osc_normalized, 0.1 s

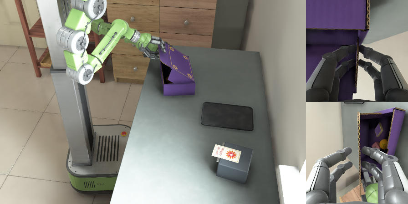R 394 -51 213, 81 1 -59, -59 -1 -81, 20, tips 18 -18 146, 18 18 146, -18 17 147, -18 -18 146. L 456 92 115, 89 2 -46, -2 100 0, 0, tips 18 9 146, 18 -7 146, -18 -8 146, -18 8 146. Base. Camera 314 -1572 1208, 2 75 -66, 100 -3 -1

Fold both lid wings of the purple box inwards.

[0.000, 0.000, 0.000, 0.000, 0.000, 0.000, 0.79, 0.000, 0.010, 0.000, 0.000, -0.009, 0.000, 0.000, -0.010, 0.000, 0.000, 0.009, 0.000, 0.000, 0.000, 0.000, 0.000, 0.000, 0.000, 0.96, 0.000, 0.013, 0.000, 0.000, -0.013, 0.001, 0.000, -0.007, 0.002, 0.000, 0.011, 0.002, 0.000, 0.000, 0.000]
